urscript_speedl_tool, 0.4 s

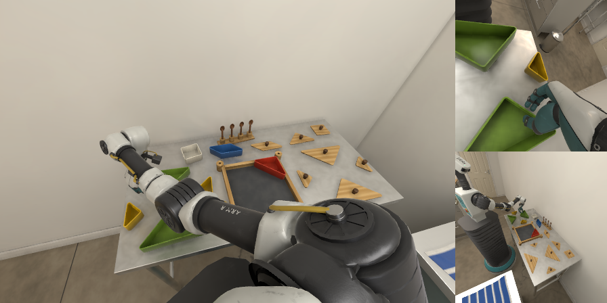R -305 627 413, 19 94 28, -54 34 -77, 14, tips 15 31 124, 24 61 125, 6 61 125, -10 40 66, -21 39 60. Base. Head -40 46. Camera 1530, 0 72 69, 100 0 0

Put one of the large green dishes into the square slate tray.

speedl(in_tool([-0.001, 0.005, 0.010, 0.00, 0.00, 0.00]), a=5)
rq_move(254)
set_thumb([0.000, 0.012, 0.000])
set_index([0.000, -0.016, 0.000])
set_middle([0.000, -0.016, 0.000])
set_ring([0.000, 0.000, 0.000])
set_little([0.000, 0.000, 0.000])
set_base([0.000, 0.000, 0.000])
set_head([0.00, 0.00])
